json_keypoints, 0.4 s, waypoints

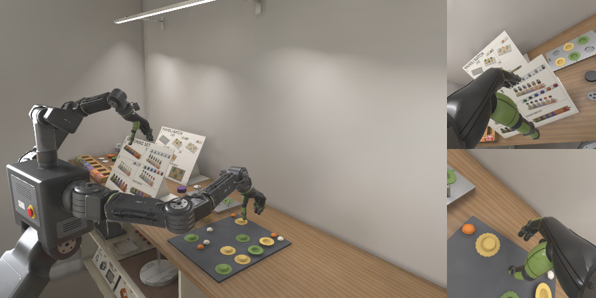R 563 -533 68, 0 0 -100, 98 -20 0, 62, tips 15 8 124, 24 85 125, 6 85 125, -10 41 66, -22 40 59. L 427 -12 317, 0 0 -100, -100 0 0, 96, tips 15 12 123, 21 -106 124, 4 -106 125, -13 -107 122, -28 -104 102. Base. Camera -457 -1135 645, 78 58 -25, 60 -80 3
{"right": {"points": [562.3, -533.8, 187.7, 522.7, -525.2, 67.5, 603.0, -541.4, 67.9], "thumb": [14.7, 8.1, 124.1], "index": [23.7, 85.2, 125.1], "middle": [5.9, 84.8, 125.1], "ring": [-9.6, 40.7, 65.9], "little": [-21.7, 39.5, 59.0]}, "left": {"points": [426.9, -12.6, 437.3, 368.6, -12.6, 317.4, 484.6, -12.4, 317.2], "thumb": [15.0, 12.0, 123.1], "index": [21.1, -105.6, 124.2], "middle": [4.0, -106.2, 125.3], "ring": [-12.5, -106.9, 121.5], "little": [-28.1, -104.4, 102.2]}, "base": [0.0, 0.0, 0.000]}

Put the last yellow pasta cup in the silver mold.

{"right": {"points": [494.4, -644.1, 177.7, 458.4, -623.7, 57.9, 529.7, -664.1, 57.6], "thumb": [14.8, 8.2, 124.1], "index": [23.6, 85.3, 125.1], "middle": [5.9, 84.7, 125.1], "ring": [-9.6, 40.7, 66.1], "little": [-21.5, 39.5, 59.0]}, "left": {"points": [426.6, -12.4, 437.4, 368.4, -12.6, 317.5, 484.4, -12.4, 317.3]}, "base": [-0.1, 0.3, 0.000]}
